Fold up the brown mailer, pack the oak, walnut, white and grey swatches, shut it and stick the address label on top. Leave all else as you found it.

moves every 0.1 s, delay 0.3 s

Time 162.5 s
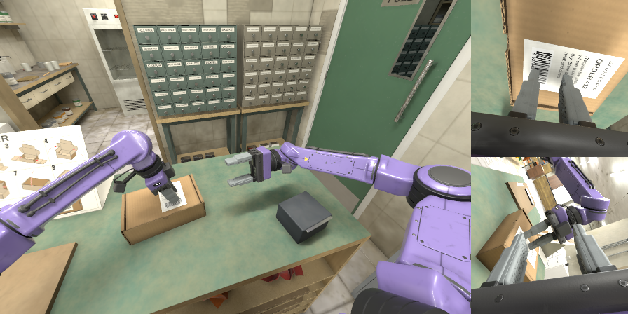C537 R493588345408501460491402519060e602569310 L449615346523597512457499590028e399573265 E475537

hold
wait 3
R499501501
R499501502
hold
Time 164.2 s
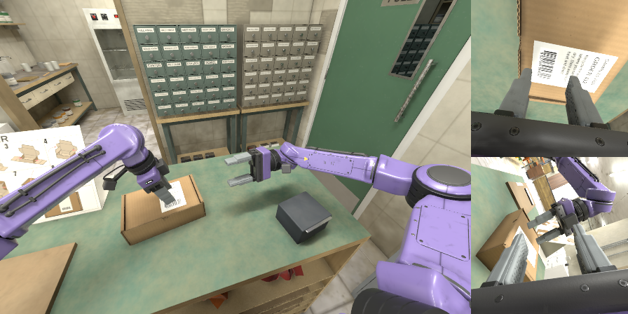C537 R492588346408501460491402519060e601569310 L445606339523597512457499590046e394569260 E475537

L467477443e467493451
L469478446
L478485461499500500500
L488492478
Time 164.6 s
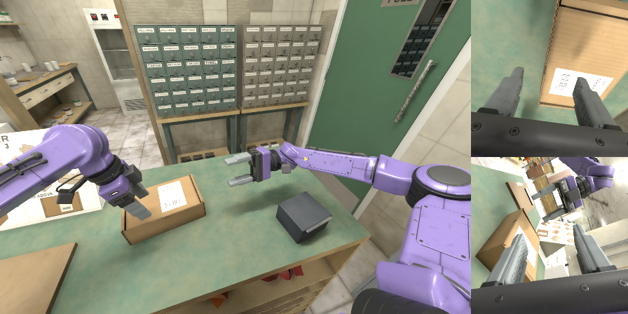C537 R493588346408501460491402519060e602569310 L435598321523597512457499590066e381566245 E475537

L496498492
hold
hold
hold
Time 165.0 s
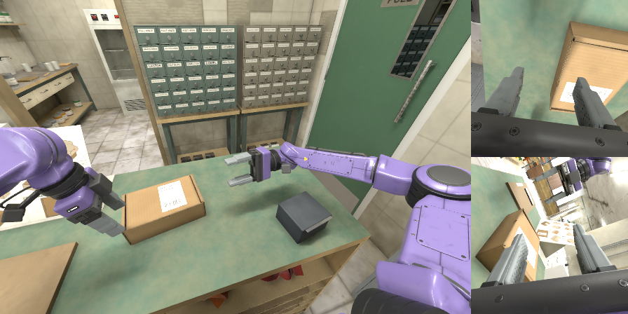C537 R493588346408501460491402519060e602569311 L429594312523597512457499590066e376565236 E475537

hold
hold
L499499499
hold
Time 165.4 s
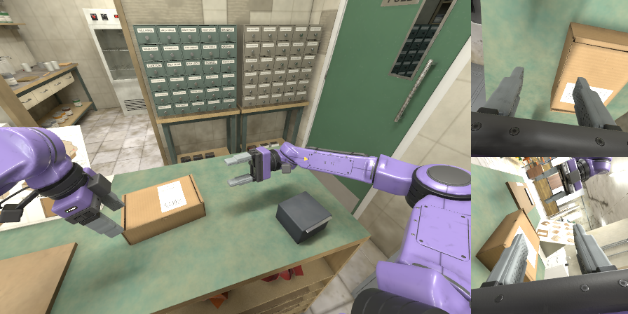C537 R493588346408501460491402519060e602569310 L429594311523597511457500590066e376565236 E475537

hold
hold
hold
hold
hold
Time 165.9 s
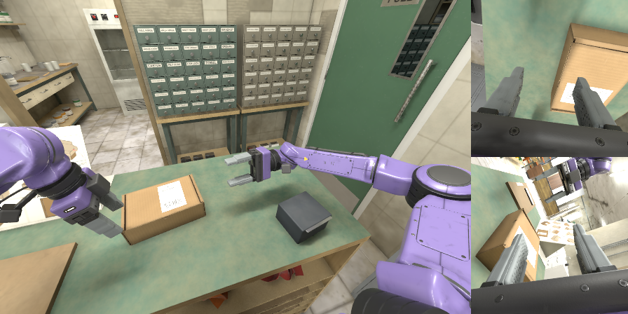C537 R492588346408501460491402519060e602569310 L429594311523597511457500590066e376565235 E475537

hold
hold
hold
hold
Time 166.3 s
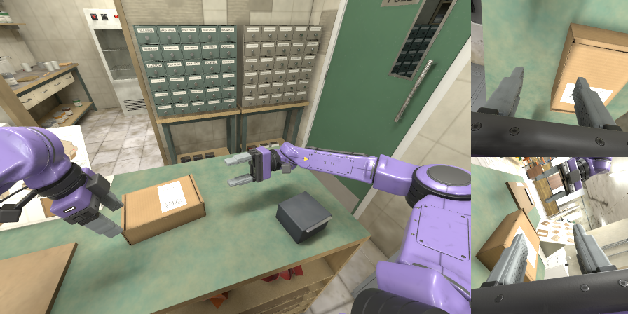C537 R492588346408501460491402519060e602569310 L429594311523597511457500590066e376565235 E475537

hold
hold
hold
hold
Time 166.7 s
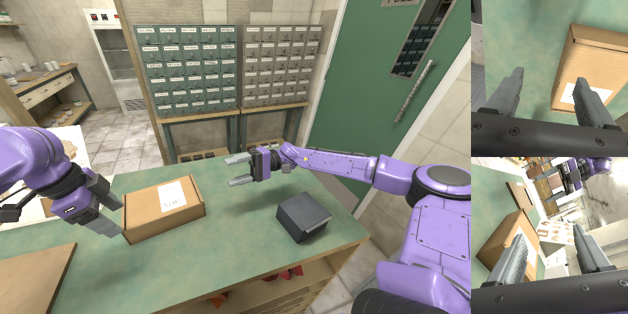C537 R492588346408501460491402519060e602569310 L429594311523597511457500590066e376565235 E475537

done
